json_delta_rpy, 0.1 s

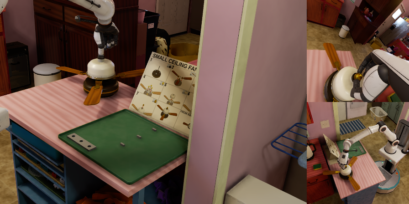R 740 -170 186, 0 -1 -100, 89 45 0, 10, tips 25 43 155, 25 89 157, 9 61 105, -14 57 94, -30 56 84. Base. Camera -763 -1047 765, 84 33 -42, 39 -92 6

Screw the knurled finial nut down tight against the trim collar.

{"arm": {"grip": 0.06, "thumb": {"thumb_x": 0.0, "thumb_y": 2.4, "thumb_z": -0.5}, "index": {"index_x": 0.5, "index_y": -2.3, "index_z": -0.5}, "middle": {"middle_x": 0.1, "middle_y": -1.0, "middle_z": -3.5}, "ring": {"ring_x": 0.0, "ring_y": 0.0, "ring_z": -2.0}, "little": {"little_x": -0.1, "little_y": -0.3, "little_z": -2.2}}}
